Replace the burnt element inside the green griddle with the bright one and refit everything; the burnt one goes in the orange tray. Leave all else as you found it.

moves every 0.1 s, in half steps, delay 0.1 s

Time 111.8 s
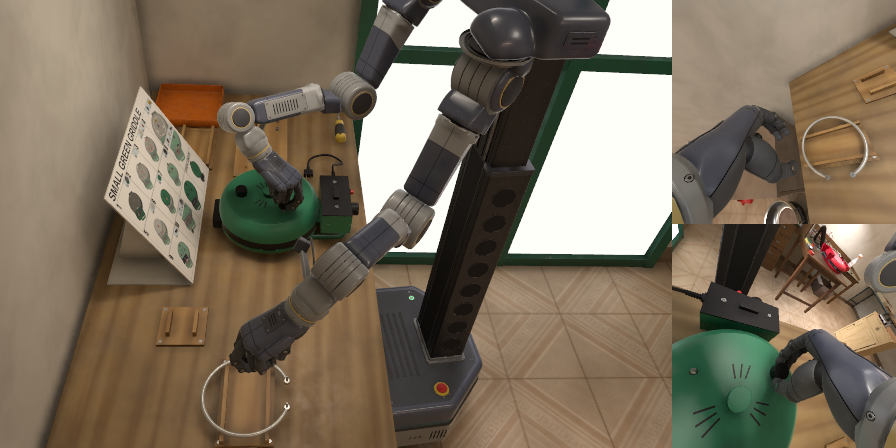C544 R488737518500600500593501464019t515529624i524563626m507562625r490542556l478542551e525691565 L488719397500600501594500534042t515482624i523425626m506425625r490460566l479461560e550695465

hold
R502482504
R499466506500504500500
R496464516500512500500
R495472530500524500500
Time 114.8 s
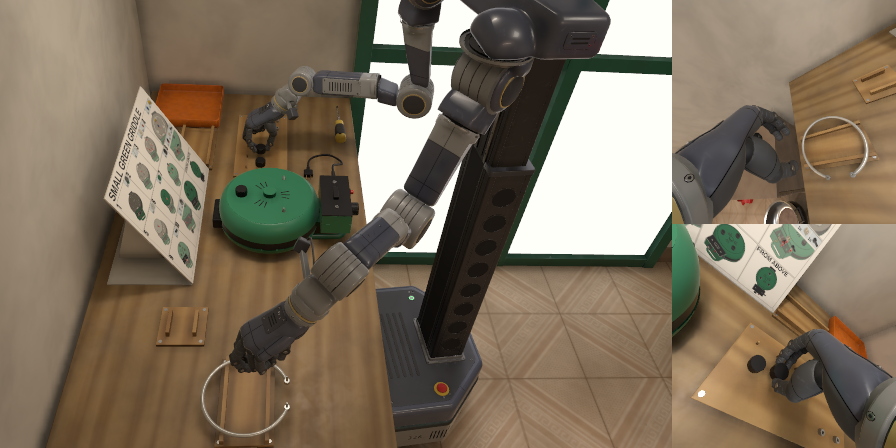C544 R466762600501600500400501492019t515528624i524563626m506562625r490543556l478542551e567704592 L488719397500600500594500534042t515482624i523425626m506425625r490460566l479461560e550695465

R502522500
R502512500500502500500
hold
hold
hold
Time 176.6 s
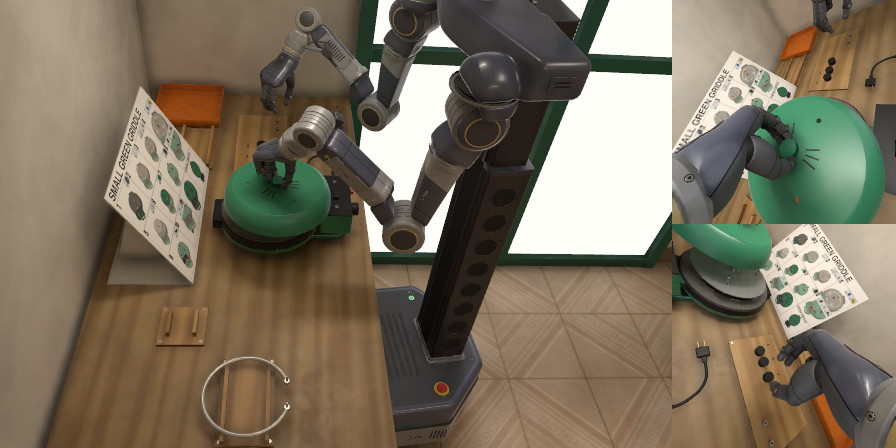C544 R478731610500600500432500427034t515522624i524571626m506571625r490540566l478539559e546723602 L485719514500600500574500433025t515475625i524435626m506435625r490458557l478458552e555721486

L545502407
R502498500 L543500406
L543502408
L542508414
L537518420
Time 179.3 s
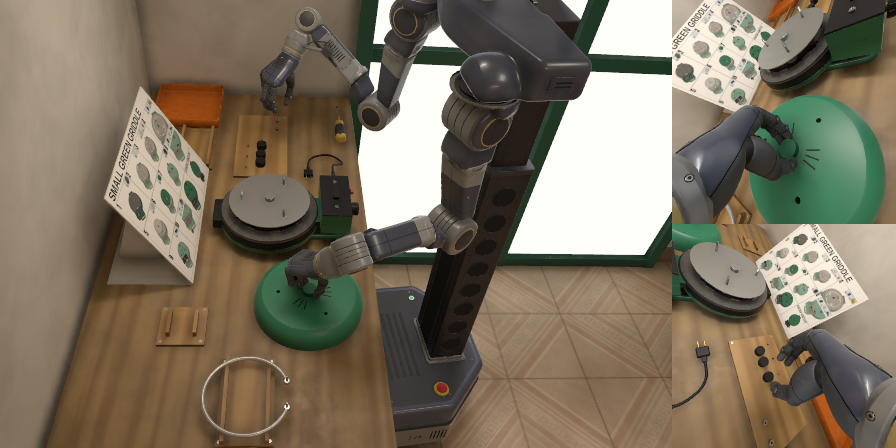C544 R478730610500600500432500427034t515522624i524571626m506571625r490540566l478539559e546723602 L506755469500600500574500433028t515477625i524434626m506434625r490458557l478458552e582725491

Lt500507500i500489500m500492500r500501502l500501501
Lt500507500i499489500r500500504l500502503
L502500500t500506500i499491500r500501503l501503504
L502492500r500503504l501501505
L502480500t500501500r500502504
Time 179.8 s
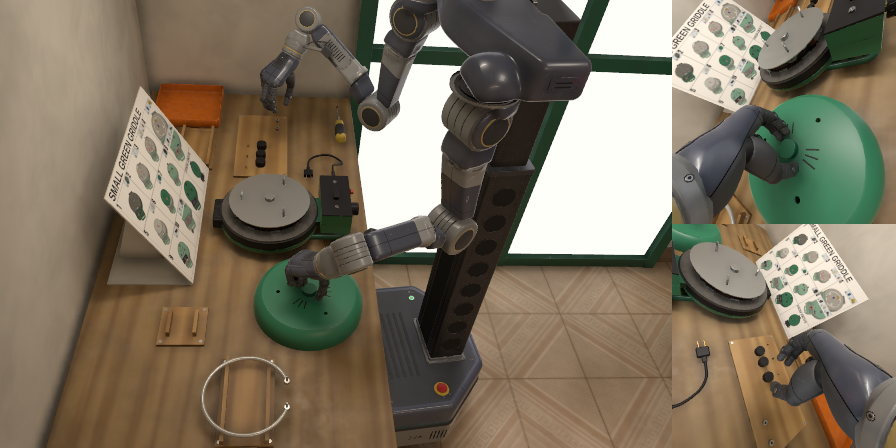C544 R478730610500600500432500427034t515522624i524571626m506571625r490540566l478539559e546723602 L506755469500600500574500433046t515485625i523422626m506426625r490460561l479461556e582725491

L499464506t500497500i500502500r500501503l500500503
L496456514500498500500t500496500i500504500r500500502
L488456531500494500500r500500502
L480456550500492500500r500499501l500500501
L470450571500488500500r500499501
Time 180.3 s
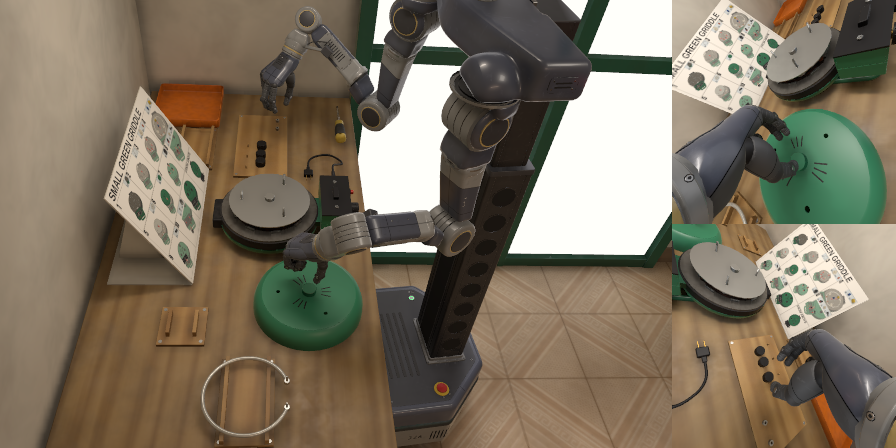C544 R478730610500600500432500427034t515522624i524571626m506571625r490540566l478539559e546723602 L503744475500600500577500436041t515481625i523425626m506426625r490461565l478461559e580725490

L462446586500486500500r500499501
L459452598500486500500
L456464604502484502500
L455480608502484502500
L455492610502484500500
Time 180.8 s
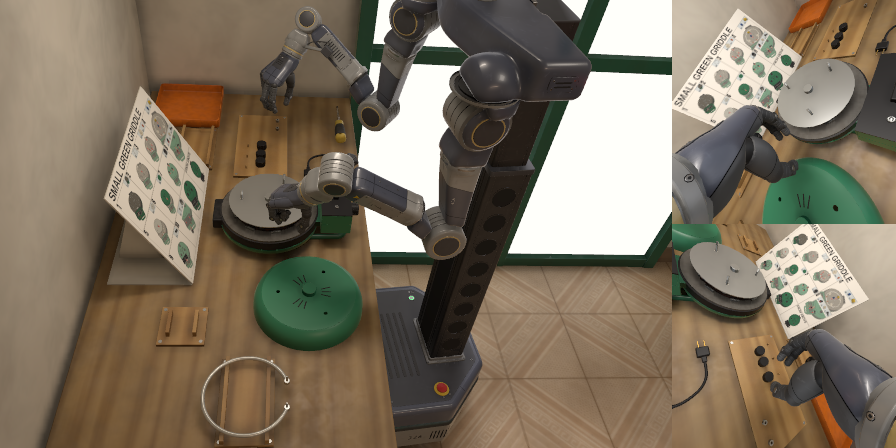C544 R478730610500600500432500427034t515522624i524571626m506571625r490540566l478539559e546723602 L491733503500600499585500447040t515481625i523426626m506426625r490460566l478461559e575725487

L453498607502484500500
L456500604500484502500
L464498588500488502500
L472500569502490500500
L483506542502492500500
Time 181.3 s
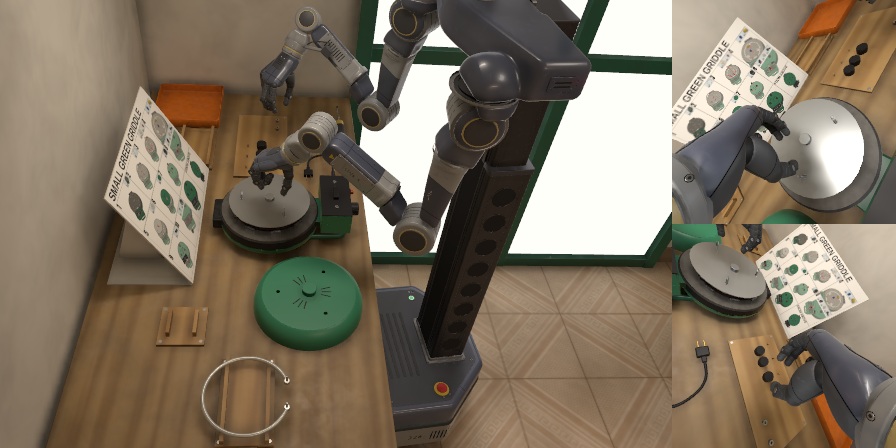C544 R478731611500600500432500427034t515522624i524571626m506571625r490540566l478539559e546723602 L479733529500600499591499459040t515481625i523426626m506426625r490460566l478461559e561723488

L492510521
L497506508
hold
hold
hold
L502500498
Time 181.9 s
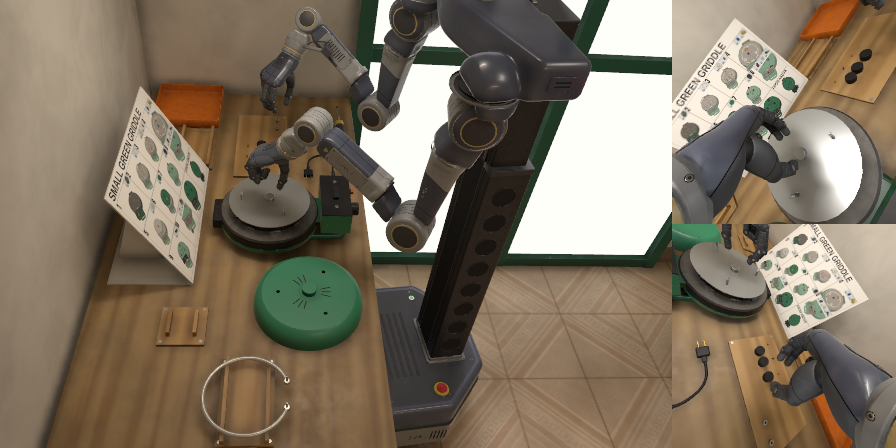C544 R478730611500600500432500427034t515522624i524571626m506571625r490540566l478539559e546723602 L478735532500600500592500460040t515481625i523426626m506426625r490460566l478461559e560723489

hold
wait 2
L502512498t500497500i500502500m500501500
L502526496t501493499i500504499m500503499r500500498l501500499
L502536496t500498500i500501500m500501500r499500500l501500500
L502542498t500495499i500503499m500503499r500500499l500500499
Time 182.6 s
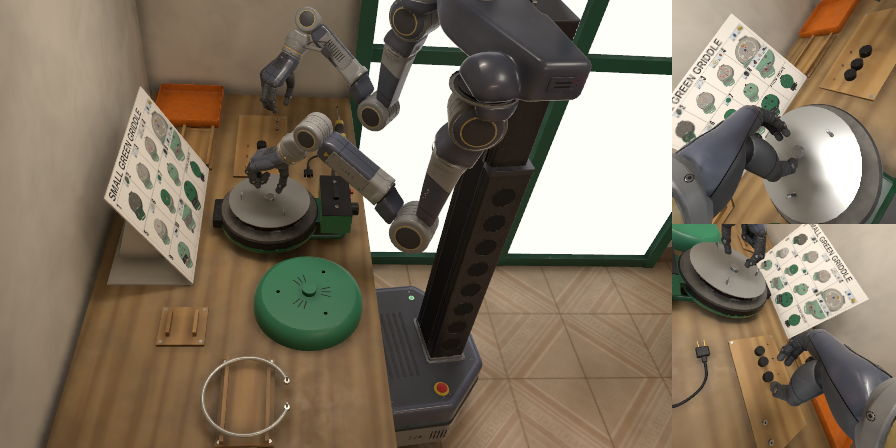C544 R478730611500600500432500427034t515522624i524571626m506571625r490540566l478539559e546723602 L478739532500600500592500460034t515477624i523428625m506427625r490460565l479461559e561723488

L502536498t500499500i501500500m500500501r500500501l500500501
L502524498t500495499i500502500m500502500r500500499l500500499
L502512498t500503501i500500501m500500501r500500501l500500501
hold
L502502498i500499500
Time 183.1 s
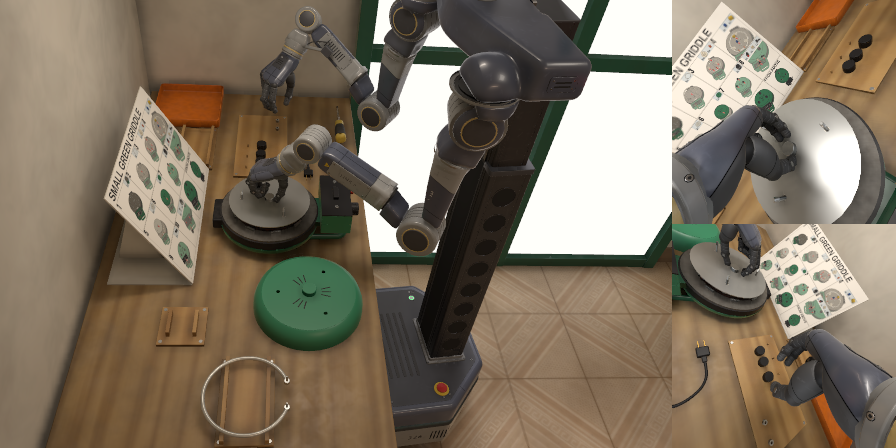C544 R478730611500600500432500427034t515522624i524571626m506571625r490540566l478539559e546723602 L478745532500600500592500460032t515476624i523429625m506429626r490460566l478461560e565724488

Lt500504500
Lt500497500i500505500m500505500
Lt500496500i500505500
L504502498500498500500i500505500m500506500
Lt500495500i500505500m500506500
L502502500500500500500t500495500i500505500m500506500
Lt500495500i500505500m500506500
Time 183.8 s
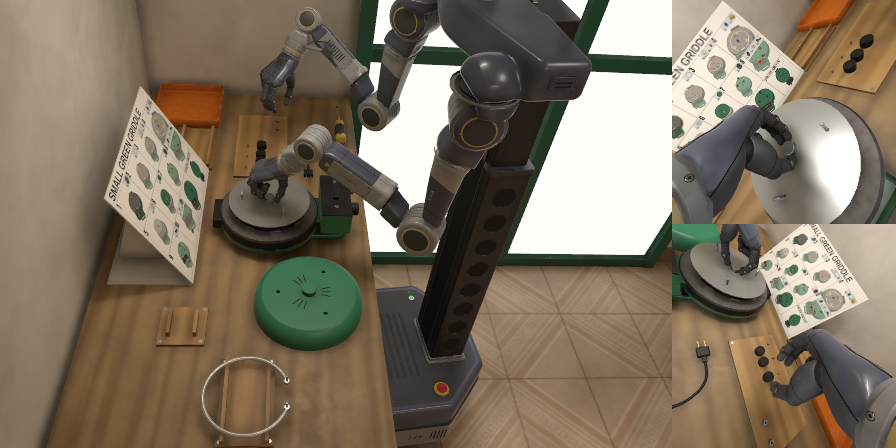C544 R478730610500600500432500427034t515522624i524571626m506571625r490540566l478539559e546723602 L478745532500600500592500461023t515473624i524435625m506436626r490460566l478461560e565724488

Lt500495500i500500499m500501500
L502504498t500496499i500502499m500502499
Lt500492498i499504499m500504498r500500498l501500498
Lt501491497i499505499r500500497
Li499506499m500505498r500500497l501500497
Lr500500497
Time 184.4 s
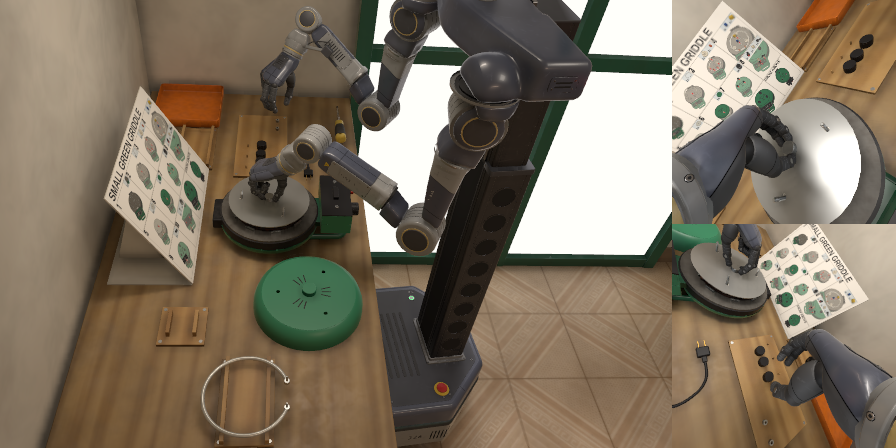C544 R478730610500600500432500427034t515522624i524571626m506571625r490540566l478539559e546723602 L478745532500600500592500461017t515471624i524438625m507439625r490460563l479461557e565724488

Lr500500497l501500497
Li500504499r500500497
hold
Lr500499497l500500498
L504500498
L504490498
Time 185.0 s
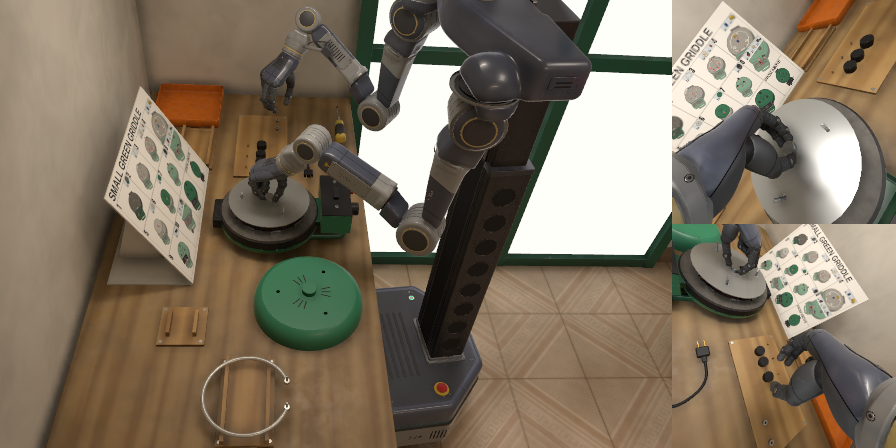C544 R478730610500600500432500427034t515522624i524571626m506571625r490540566l478539559e546723602 L478745532500600500592500461017t515471624i524438626m507440625r490460559l479461554e565724488

L502476498t500491498r499499499l500499499
L502464500
L502460500t500492499m499503499r500499499l500499499
L502456498t501491498r500499499l500499499
L503452494
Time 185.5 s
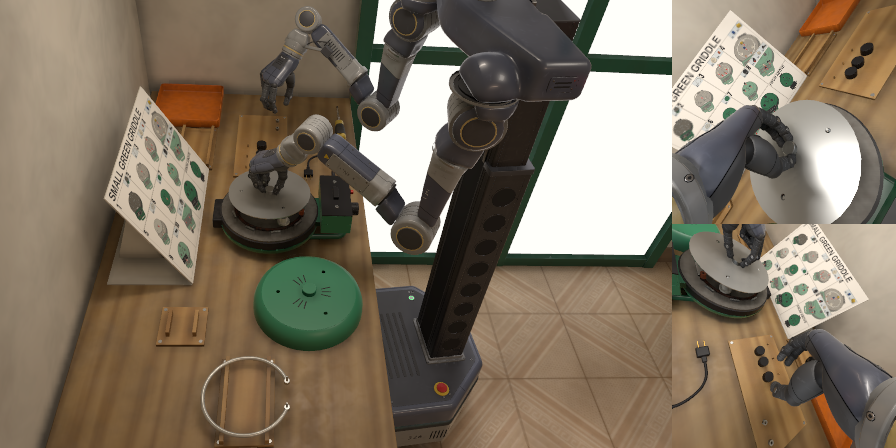C544 R478730610500600500432500427034t515522624i524571626m506571625r490540566l478539559e546723602 L478738532500600500592500461017t515471625i524438626m506440625r490458557l478459552e562723488

L500462480500498500500r500499499
L496474461500494500500
L497486439500488500500
L497496419500484500500
L495502405500482500500i498506498
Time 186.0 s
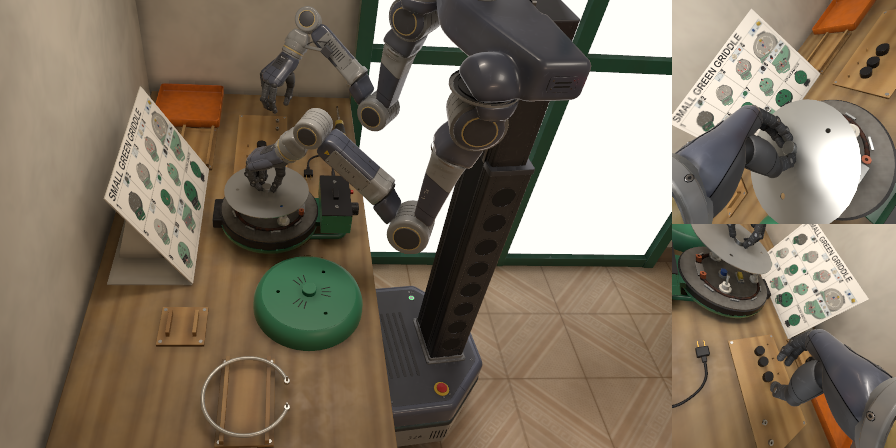C544 R478730611500600500432500427034t515522624i524571626m506571625r490540566l478539559e546723602 L477731522500600500594500467017t515471624i524438626m506440625r490457556l478459552e560723488

L492504398500482500500
L492504396500480500500
L492502394500480500500
L492502394500480500500
L490502396500480500500
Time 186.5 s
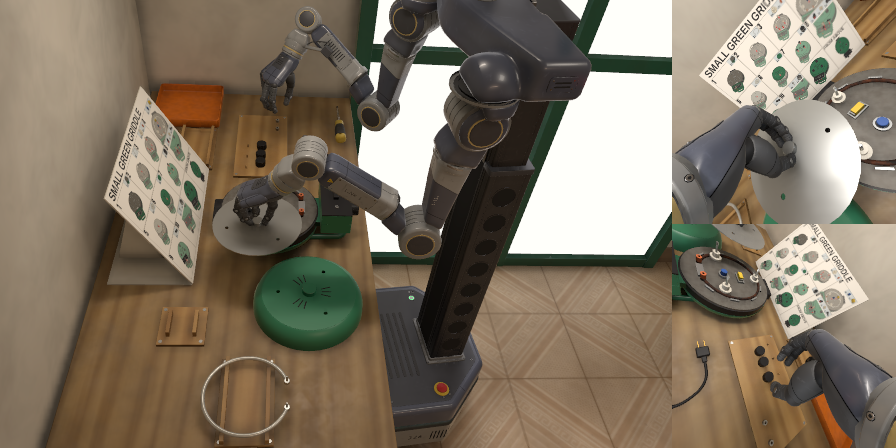C544 R478730610500600500432500427034t515522624i524571626m506571625r490540566l478539559e546723602 L474732493500600500599500485017t515471624i523438626m506440625r490457556l478459552e564724485

L482504397498480500500
L473508402498478502500
L458512411500478502500
L445516417500478500500
L432520428498478500500
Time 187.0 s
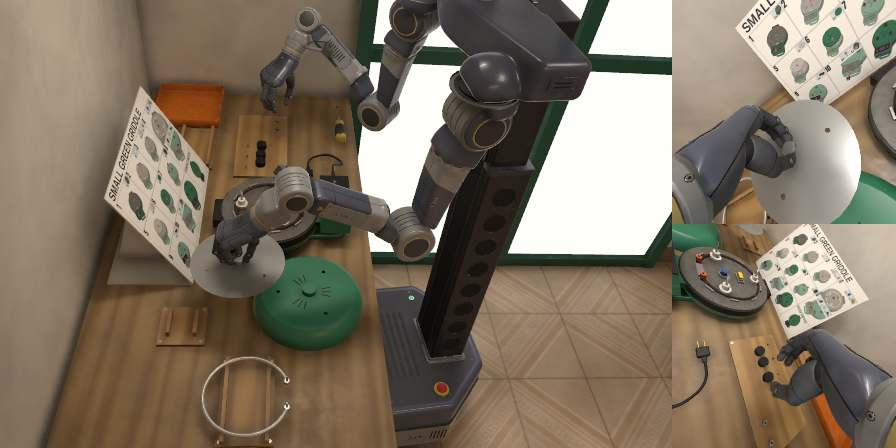C544 R478730610500600500432500427034t515522624i524571626m506571625r490540566l478539559e546723602 L465735466500600500600500505017t515471624i523438626m506440625r490457556l478459552e558722482

L422522441498478500500
L421522449500480502500
L425522455500482502500
L436532464498486502500
L450542476498488502500
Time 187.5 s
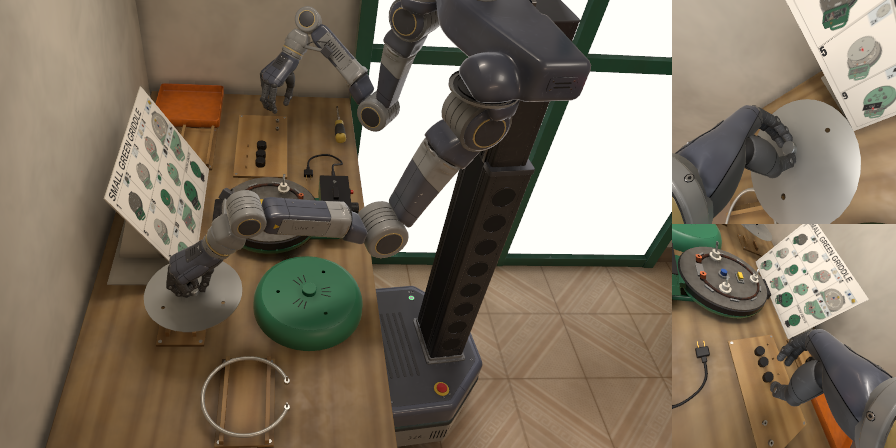C544 R478730610500600500432500427034t515522624i524571626m506571625r490540566l478539559e546723602 L443743450501600500597499525017t515471624i523438626m506440625r490457556l478459552e540713476

L473556487
L490564497
L500558502
L502544502
L502530502
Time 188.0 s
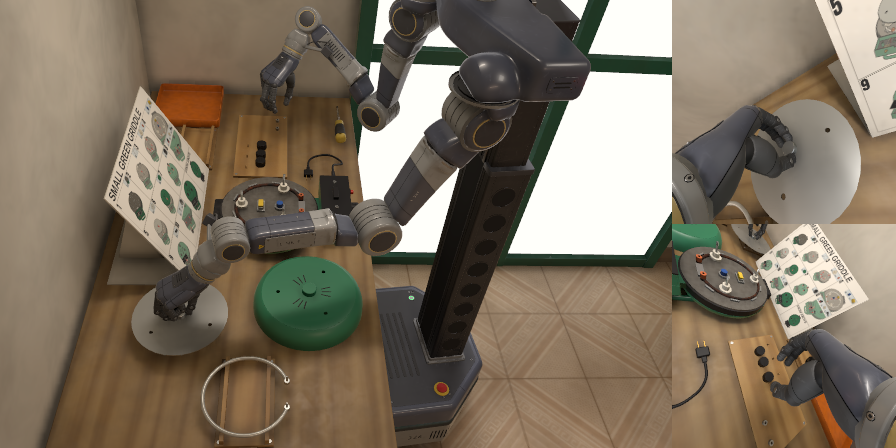C544 R478730610500600500432500427034t515522624i524571626m506571625r490540566l478539559e546723602 L439759447500600500596500528017t515471624i523438626m506440625r490457556l478459552e539712475

L502520502
hold
L502502500
Lt500491498
hold
hold
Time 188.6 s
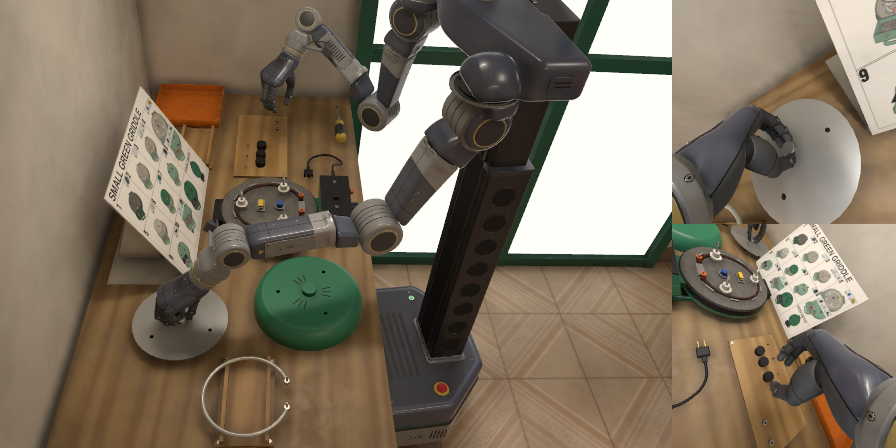C544 R478730610500600500432500427034t515522624i524571626m506571625r490540566l478539559e546723602 L439761448500600500596500528017t515471624i523438625m506440625r490457556l478459552e539712476

R502482498500498500500t500501500i500498500 L504504500500498500500t500496499i500503499m500501499
R503466492t500506499i500495499m500497499r500500499l501500499 Lt501500500i500500501m500501500
R505470476502494500500t500501500i500498500m500499500r501500500l501500500 Lt500502500i500498500m500499500
R507484457500488500500t500507499i499496499m500496499r500500499l500500499 Lt500503500i500497500m500497500
R510502433500482500500t500500501i500501500m500499501r500500501l500500501 Lt500504500i500496500m500496500
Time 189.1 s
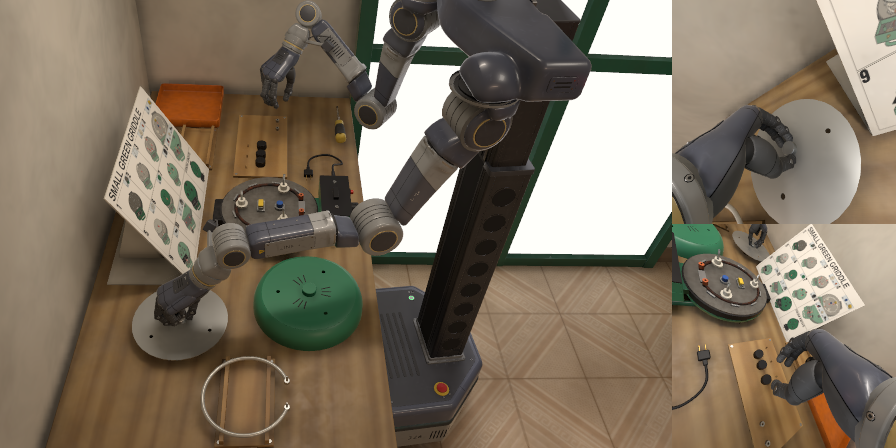C544 R478725607500600501434500424029t515525624i524568625m506569625r490540565l479539559e544723602 L438761448500600499596501529019t515472624i524437626m506439625r490457556l478459552e539713476

R514518415500478500500t500504500i500497500m500498500r500501500l500499500 Lt500508500i500492500m500490500r500501502l500500502
R516524399500474500500t500498501i500501501m500501501r500500501l500500501 Lt500508500i500492500r500501504l500501504
R515526389500472500500t500498500i500501500 L504502500t500508500i500493500r500501503l500501503
R515522385500470500500 L504492500i500495499r500501506l501502503
R517516383498470500500 L504480500l501501504
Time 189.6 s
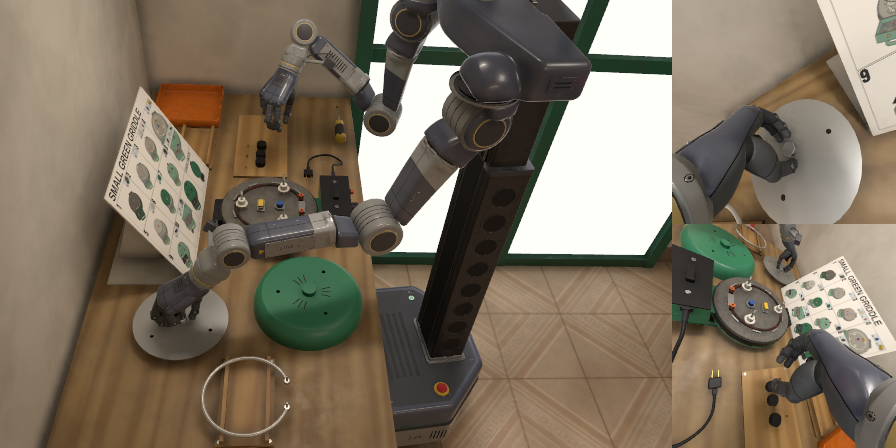C544 R481730584500600501452501413026t515527624i523567626m506568625r490540566l479539560e550724597 L439761448500600500596500529035t515479624i524429625m506429625r490459560l478460555e539713476

R517508385498472500500 L502462500t500498500i500501500r500501505l501501504
R516502393500472500500 L504452500500502500500t500496500r500500502l500500502
R512500413500478502500 L514450504500508500500r500500501l500500501
R510504435498484502500 L528452505500514500500i500501500
R507516460498490500500 L543462507500520500500t500499500
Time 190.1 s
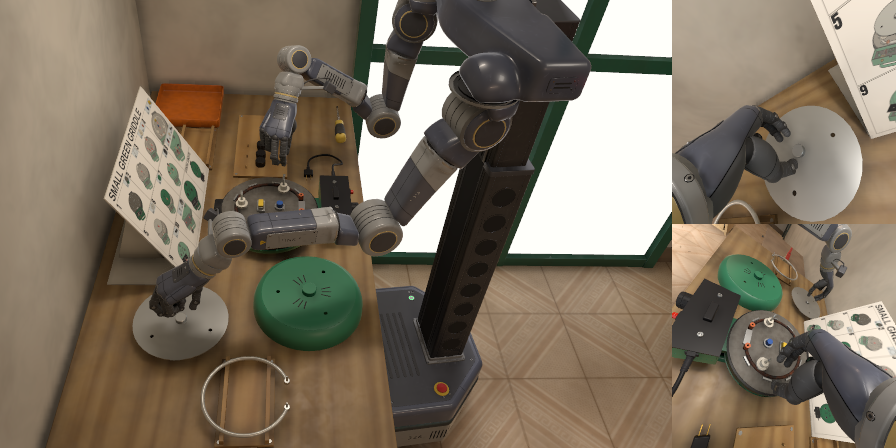C544 R485733552500600501478501403028t515525624i524568625m506569626r490540566l478539560e547724596 L441750448500600500597500525035t515479624i524428625m506429625r490460565l479461559e540713475

R504524480498494500500 L557472509500528500500
R503516494 L573472512502536500500
R502504500 L585468514502542498500
L589466512500544498500
L591468512500546498500
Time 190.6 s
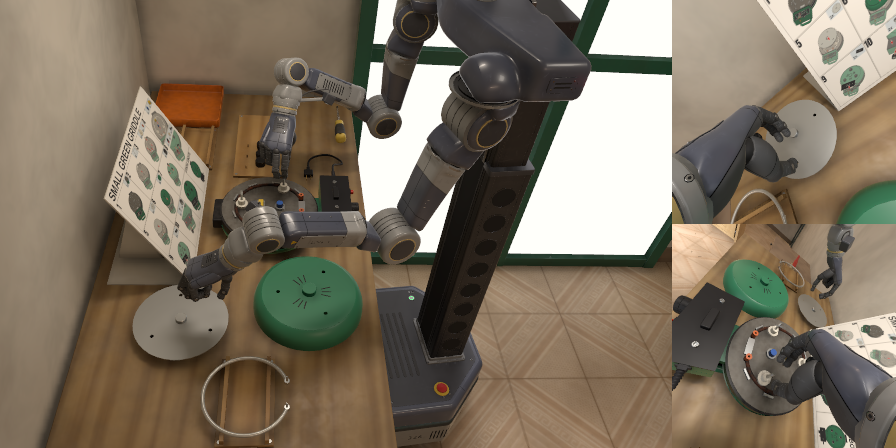C544 R486736548500600501482501402028t515525624i524568625m506569626r490540566l478539560e548724595 L457742450499600500600501497035t515478624i524428625m506429625r490460566l479461559e549718475

L591468514500546498500
L589468514500546500500
L581470511502542498500
L571474510502536498500
R502500500 L552480506500526498500
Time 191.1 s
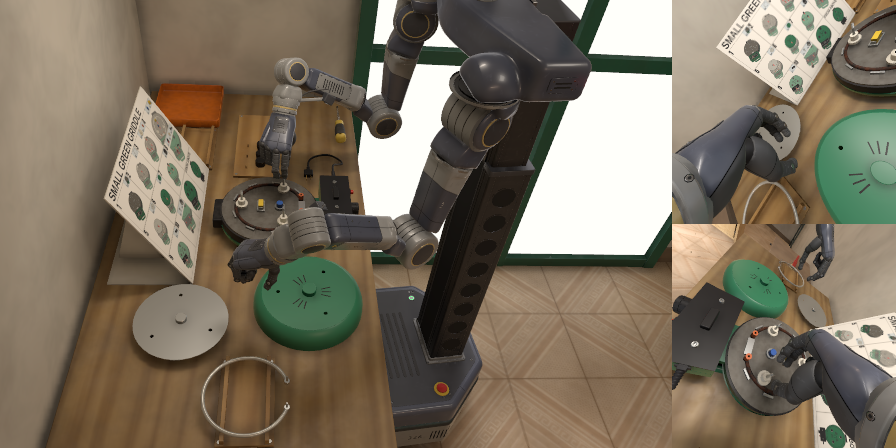C544 R486736548500600500482500402028t515525624i524568625m506569626r490540566l478539560e548724595 L481733454499600499590500456035t515478624i524428625m506429625r490460566l479461559e558721475

L534488504500516498500
L518492504502508498500
L508498503
hold
hold
